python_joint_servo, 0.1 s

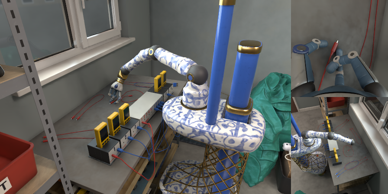R joints 27 75 20 56 24 54 -30, 690 -34 777, 21 59 -78, 98 -15 15, 28, tips 0 -41 142, -18 -10 95, -3 2 144. Torso joints 528. Base. Camera -172 1016 1501, 42 -78 -47, -89 -46 -4
arm.servo_j([0.467, 1.307, 0.354, 0.978, 0.416, 0.938, -0.524])
arm.gripper.move(0.028)
arm.move_thumb(0.000, -0.041, 0.142)
arm.move_index(-0.018, -0.010, 0.095)
arm.move_middle(-0.003, 0.002, 0.144)
torso.move(0.528)
base.move(0.000, 0.000, 0.000)

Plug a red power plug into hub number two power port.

arm.servo_j([0.464, 1.319, 0.353, 0.966, 0.415, 0.939, -0.524])
arm.move_thumb(0.000, -0.041, 0.141)
